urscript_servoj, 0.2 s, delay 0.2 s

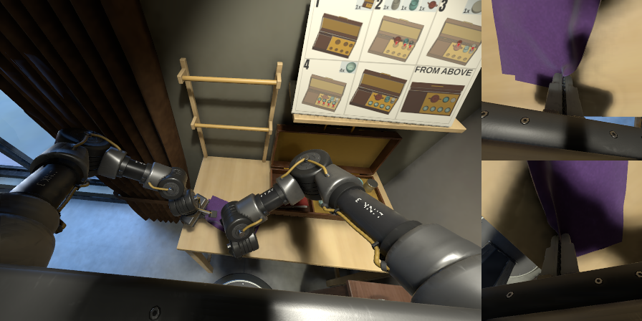R joints 65 -12 -124 99 -71 -43 140, 319 17 21, 26 3 -96, 87 -43 22, 2. L joints 70 30 -122 109 -43 -38 42, 406 190 22, 20 -10 -98, -88 43 -22, 2. Torso joints 895. Base. Head 5 52. Camera 125 6 764, 62 5 -78, 8 -100 0
servoj([1.1296, -0.2030, -2.1635, 1.7275, -1.2379, -0.7570, 2.4482]) # right
rq_move(250) # right
servoj([1.2213, 0.5179, -2.1360, 1.8962, -0.7506, -0.6667, 0.7400]) # left
rq_move(250) # left
set_torso([0.895])
set_base([0.000, 0.000, 0.0000])
set_head([0.0787, 0.8991])

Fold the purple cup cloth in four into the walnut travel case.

servoj([1.1252, -0.2087, -2.1634, 1.7270, -1.2448, -0.7586, 2.4573]) # right
rq_move(247) # right
servoj([1.2127, 0.5300, -2.1411, 1.9102, -0.7418, -0.6818, 0.7326]) # left
rq_move(245) # left
set_head([0.0777, 0.8982])
